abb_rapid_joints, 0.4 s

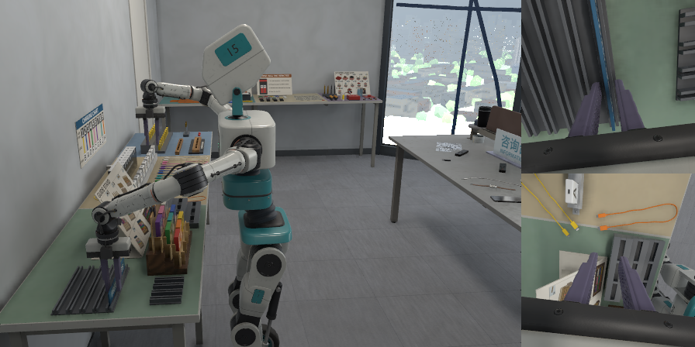R joints 127 61 -109 92 -72 102 -58, 450 -370 323, 1 1 -100, -100 2 -1, 34. L joints 94 57 -118 77 98 -66 -73, 504 425 41, 0 0 -100, -100 2 0, 23. Torso joints 393. Base. Camera 157 1817 864, -9 -95 -31, -100 10 0
T_ROB_R: MoveAbsJ [126.6,61.2,-109.3,92.5,-71.9,101.7,-58.4], vmax, fine, tool0;
T_ROB_R: g_MoveTo 33.7;
T_ROB_L: MoveAbsJ [93.5,56.5,-118.2,76.8,98.0,-66.1,-73.0], vmax, fine, tool0;
T_ROB_L: g_MoveTo 22.7;
Set_torso [392.8];
Set_base [0.0,0.0,0.0];

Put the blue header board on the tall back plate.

T_ROB_L: g_MoveTo 0.0;
